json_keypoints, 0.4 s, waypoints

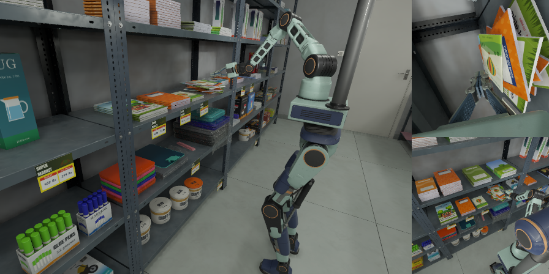R 738 -290 1067, 96 5 -28, -28 -2 -96, 0. Base. Camera -66 1200 1263, 45 -81 -38, -86 -51 5
{"arm": {"points": [623.3, -296.2, 1101.2, 741.0, -289.7, 1076.6, 735.3, -290.1, 1057.4]}, "base": [0.0, 0.0, 0.000]}

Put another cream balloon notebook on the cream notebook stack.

{"arm": {"points": [709.1, -326.1, 1084.4, 821.6, -306.2, 1046.2, 813.8, -307.7, 1027.8]}, "base": [-0.2, 0.4, 0.000]}
